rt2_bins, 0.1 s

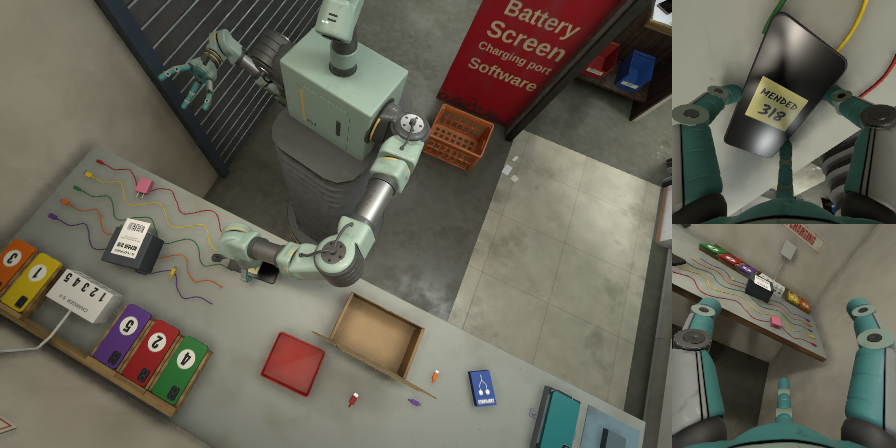R 229 -476 1019, 98 18 -7, 18 -98 0, 142, tips 0 -82 147, 71 41 147, -71 41 147. L 498 24 875, 0 0 -100, -22 -97 0, 97, tips 0 58 147, 52 -29 147, -47 -24 146. Base. Camera 528 324 1857, -27 -16 -95, -59 81 3

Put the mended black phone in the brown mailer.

0 128 128 128 128 128 128 0 128 128 128 128 128 128 128 128 128 128 128 130 128 128 128 107 128 128 128 128 128 128 128 128 128 128 128 128
